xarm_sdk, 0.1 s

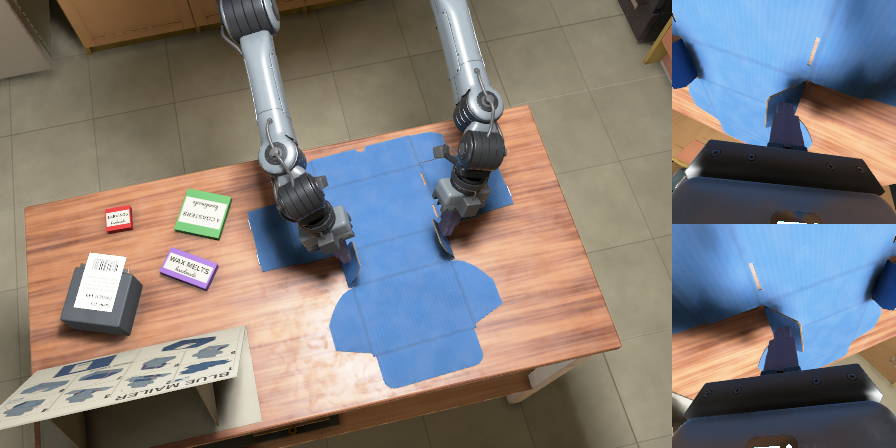R 570 -117 63, 27 30 -92, 0 95 31, 0. L 568 98 62, 28 -29 -92, -1 95 -30, 0. Base. Camera 1029 -225 1343, -38 8 -92, 25 97 -2
right.set_servo_cartesian([570.3, -117.4, 62.8, 161.4, 15.1, 175.3])
right.set_gripper_position(0)
left.set_servo_cartesian([567.7, 97.9, 62.3, -161.6, 15.2, -174.6])
left.set_gripper_position(0)
base.move(0.0, 0.0, 0.0)

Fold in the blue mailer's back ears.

right.set_servo_cartesian([570.2, -92.7, 41.8, 161.3, 15.1, 175.3])
left.set_servo_cartesian([567.9, 73.2, 42.3, -161.5, 15.3, -174.6])
base.move(0.0, 0.1, 0.0)
